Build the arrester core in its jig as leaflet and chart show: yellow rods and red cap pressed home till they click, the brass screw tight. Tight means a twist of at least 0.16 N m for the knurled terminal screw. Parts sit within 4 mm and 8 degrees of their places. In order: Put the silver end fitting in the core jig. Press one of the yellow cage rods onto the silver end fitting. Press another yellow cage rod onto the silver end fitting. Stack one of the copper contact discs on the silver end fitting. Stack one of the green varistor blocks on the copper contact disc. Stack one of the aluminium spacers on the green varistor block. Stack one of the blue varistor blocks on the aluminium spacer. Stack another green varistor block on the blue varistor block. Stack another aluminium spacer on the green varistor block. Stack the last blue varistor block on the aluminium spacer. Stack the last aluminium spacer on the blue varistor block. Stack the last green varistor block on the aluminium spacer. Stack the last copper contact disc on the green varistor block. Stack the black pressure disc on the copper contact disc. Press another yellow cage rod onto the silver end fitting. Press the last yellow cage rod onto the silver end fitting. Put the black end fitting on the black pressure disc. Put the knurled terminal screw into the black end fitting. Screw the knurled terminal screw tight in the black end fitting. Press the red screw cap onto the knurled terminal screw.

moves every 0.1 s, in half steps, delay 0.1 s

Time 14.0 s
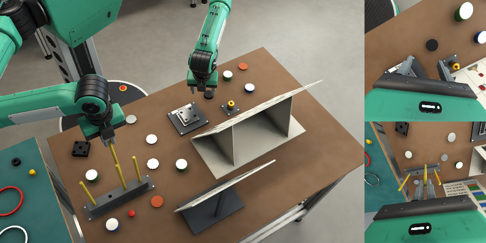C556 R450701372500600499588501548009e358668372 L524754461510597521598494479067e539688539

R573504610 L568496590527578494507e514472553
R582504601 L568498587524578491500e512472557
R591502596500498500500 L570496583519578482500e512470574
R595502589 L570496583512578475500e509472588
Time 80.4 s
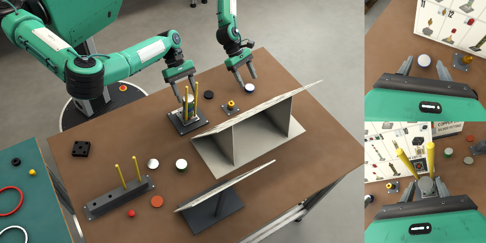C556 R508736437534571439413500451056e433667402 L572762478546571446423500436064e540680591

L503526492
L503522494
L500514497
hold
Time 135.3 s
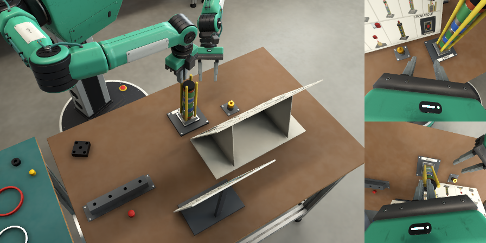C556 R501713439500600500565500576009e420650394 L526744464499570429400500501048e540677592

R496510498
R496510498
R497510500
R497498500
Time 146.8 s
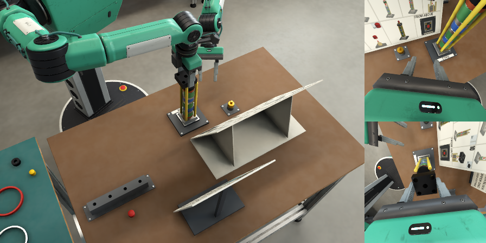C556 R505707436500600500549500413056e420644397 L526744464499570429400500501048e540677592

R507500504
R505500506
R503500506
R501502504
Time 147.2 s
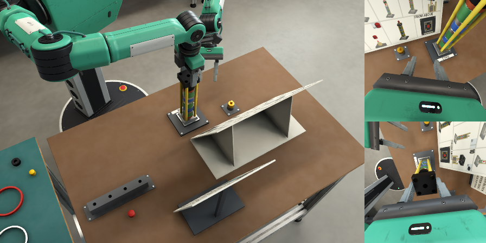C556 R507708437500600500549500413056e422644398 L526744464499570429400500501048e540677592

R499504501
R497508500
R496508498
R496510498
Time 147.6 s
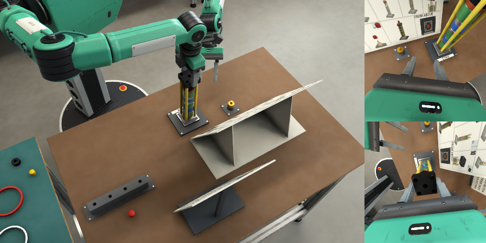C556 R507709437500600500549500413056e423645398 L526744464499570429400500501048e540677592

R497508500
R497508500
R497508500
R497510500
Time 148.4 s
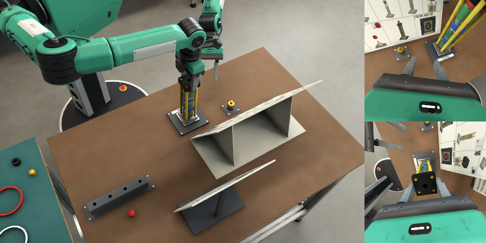C556 R507714437500600500549500413056e424647398 L526744464499570429400500501048e540677592

R497510500
R497498500
hold
hold
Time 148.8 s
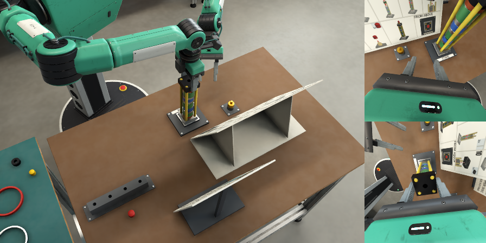C556 R507715437501600500549500413056e424648398 L526744465499570429400500501048e540677592

hold
hold
hold
R497498500500500500516
hold
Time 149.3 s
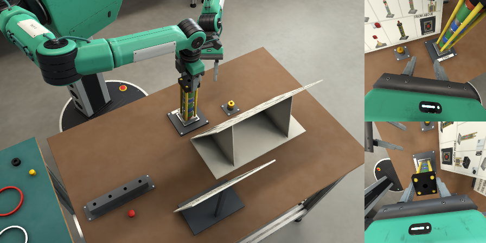C556 R507715437500600500549500413056e424648398 L526744464499570429400500501048e540677592

hold
R496498498
hold
hold
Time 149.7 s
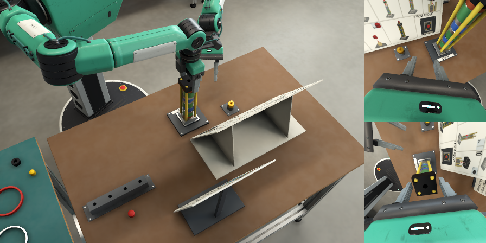C556 R507715437500600500549500413072e424648398 L526744464499570429400500501048e540677592

hold
R497476500 L501500499507490504500
R496454496500500500503 L504502499517478509500
R487456477500498500500 L509502497528462515500
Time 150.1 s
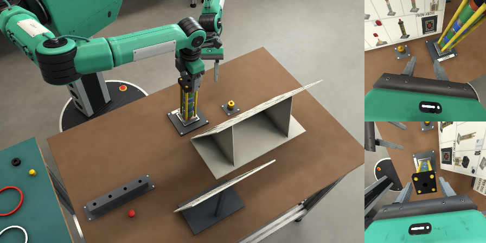C556 R507712437500600500549500413072e423647398 L527744464501572431400498496048e540677591

R473478454500494500492 L511504498538450520500
R460510425500488500500 L513504496545444524500
R451536404500486500497 L513506499547440527500
R444552391500484500500 L511504500549438525500e507472403
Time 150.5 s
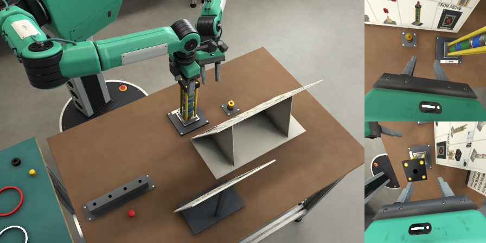C556 R501710426500600500554500416064e417646393 L530745464509589456409489459048e543675579

R442554389500482500496 L510504502547438524500e503476404
R441554388500482500500 L508502503546438525500e498482408
R441554388500484500497 L508502500542436524500
R441554388500484500500e436532467 L511498495526428516500
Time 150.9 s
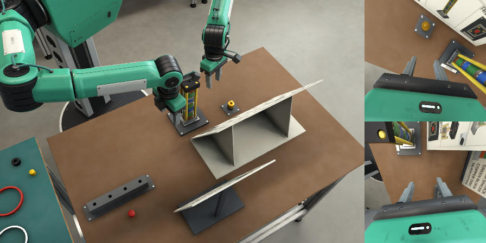C556 R489722402500600500564500423057e402653382 L532747464504600492439496421048e543670561

R441552388500482500496 L513498490510422507500
R441552388500482500500 L516500491501418501500
R442554389499482501497 L516500488500418500500e498504480
R444554388499484501500 L517500486499418499500e498498483
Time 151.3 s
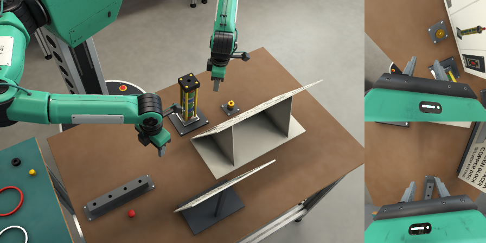C556 R477733379500600501573500432050e387660376 L535747462500600500491500400048e542670553

R444554388500484500497 L517500486499418499500e498502483
R443554387499482499500 L517500486500418500500e498504483
R444552391499482499497 L517500486500420500500e496502476
R448548401499484499500 L517500486500418500500e496500479
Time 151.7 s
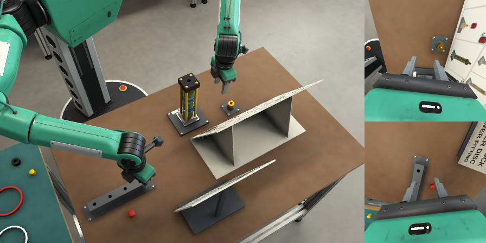C556 R465745355500600500581500442044e377667373 L539747459500600500548500412048e542670550

R456544418499488501500 L517502489500418500500e496504479
R472532444499492501500 L519498488500418500500
R484532471 L517500489499418499500
R495528489499498499500 L516498488499418499500
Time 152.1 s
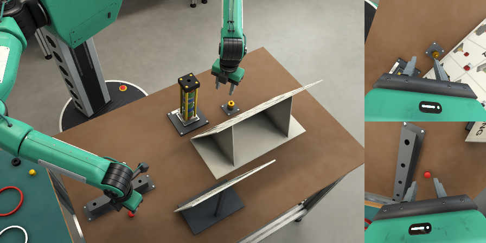C556 R457755340500600501586501448044e374674372 L543747456500600501589500454048e541670547

R497526497 L516500488500418500500e495498477
R499514501 L519500488500418500500
L517498486500418500500
L516500488500418500500
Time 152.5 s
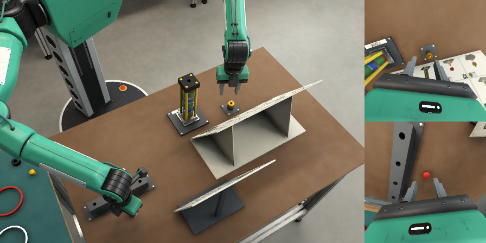C556 R456759338500600500586500449044e374676372 L547748452500600501599500512048e541669544

L517500489499420499500e495500480
L516500491499426499500e495498483
L512500492497438500500e496502481
L509510495499454501500
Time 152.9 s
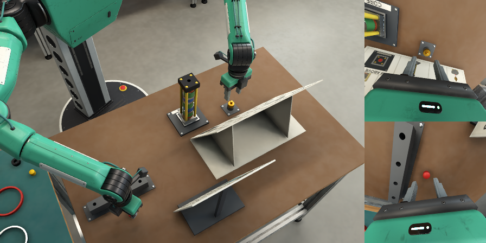C556 R456759338500600500586500449044e374676372 L550748450500600500578500563048e540669540

L506518497500470500500
R500498503 L503524500500486500500
L500524503
L499514501
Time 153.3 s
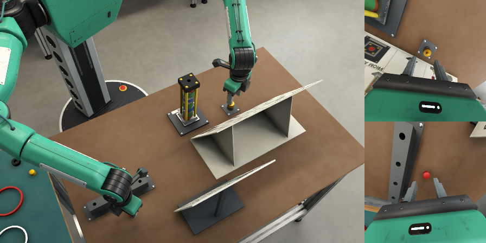C556 R456759338500600500586500449044e374676372 L551752449500600500565500576048e539671539

L499504501
hold
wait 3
R501496504 L501498504
L503498506
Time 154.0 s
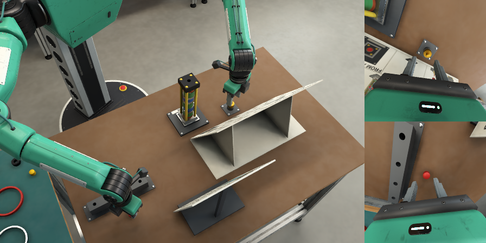C556 R457759339500600500586500449044e374676372 L551753449500600500565500576048e539673538

hold
hold
hold
L495512510
L494526517
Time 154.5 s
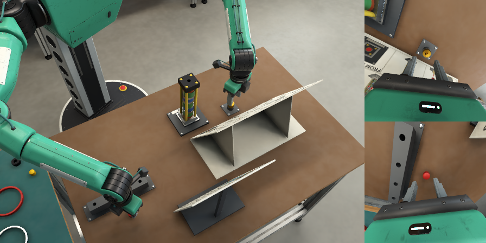C556 R457759339500600500586500449044e374676372 L552753449500600500565500576048e540673539

L495534515
L498532507
L500532503
L500528503e496512487
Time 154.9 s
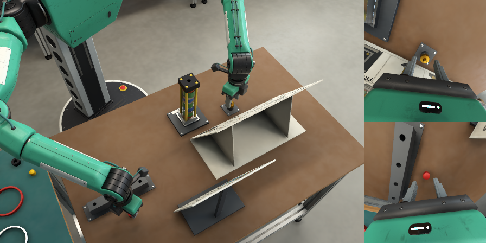C556 R457759339500600500586500449044e374676372 L551761451500600500565500576048e540676540

L500516503e498508489
Re507502502
L497500503
hold
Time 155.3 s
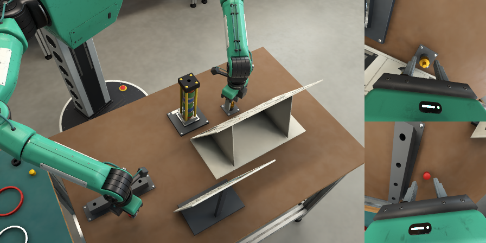C556 R457759339500600500586500449044e374676372 L551764451500600500565500576048e540678539

hold
hold
L499496501500500500460
hold
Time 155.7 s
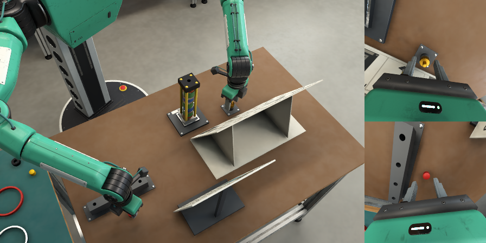C556 R457759339500600500586500449044e374676372 L551764451500600500565500576046e540677539

hold
L500500503
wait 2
L500478503
R500498503 L499454501500498500500
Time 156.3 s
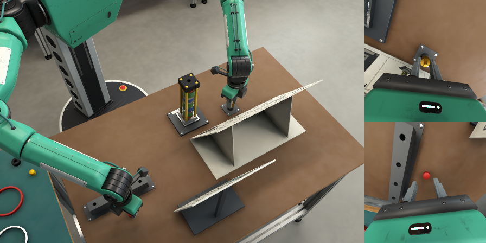C556 R457759339500600500586500449044e374675372 L551764451500600500565500576025e540677539

L489422500500488500500
L475404496500476500500
L459390492500460500500e497446500
L445388486500446500500e493440493
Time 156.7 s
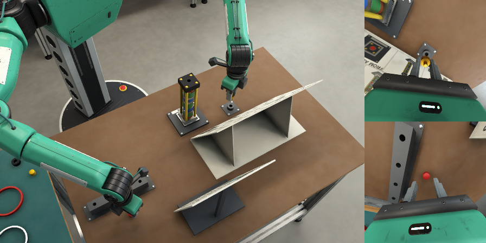C556 R457759339500600500586500449044e374675372 L548747450500600500555500583025e540670541

L438390484500440500500e489436488
L438390484500440500500e486440485
L440390485500438500500e484440483
L438390484499438501500e482442481
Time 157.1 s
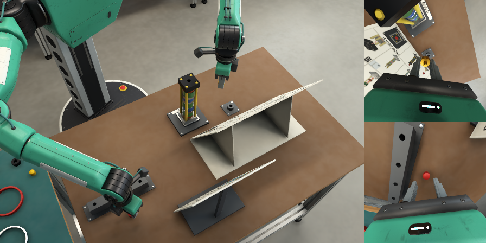C556 R457759339500600500586500449044e374675372 L535725447501600500516500599025e538657540

L437394485499440501500e478440480
L437404485500442503500e475442477
L428432482501446501500e475456471
L424462481500452500500e478470465
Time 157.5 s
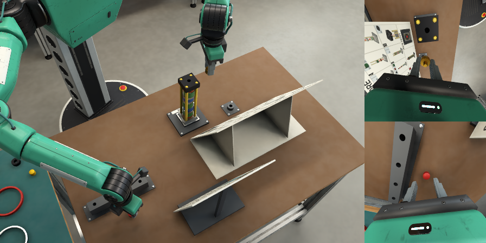C556 R457759339500600500586500449044e374675372 L522704444500600500473500596025e534643537

L437490485500464500500e484486471
L459502492499476501500e491496479
L477510497499488501500
L490510501
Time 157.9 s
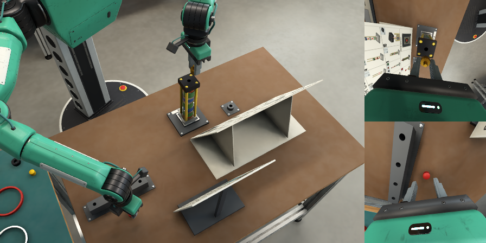C556 R457759339500600500586500449044e375675372 L510702440500600500451500587025e530639532

L496512504500498500500
L497510503
L499506501
hold
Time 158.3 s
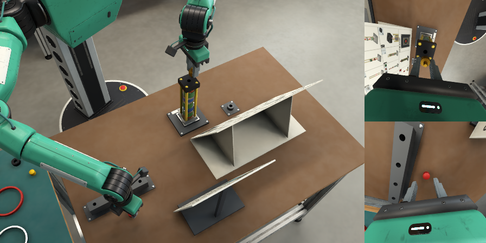C556 R457759339500600500586500449044e375675372 L510705440500600500450500587025e530640531

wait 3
L497498503
L494500500
L492502497
L490502495
